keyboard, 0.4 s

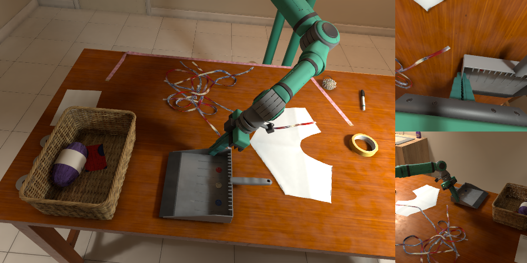R 94 757 561, -49 87 4, -7 0 -100, 2. Camera 799, 4 76 65, 100 -5 0

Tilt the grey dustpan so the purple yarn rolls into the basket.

> f12 x2
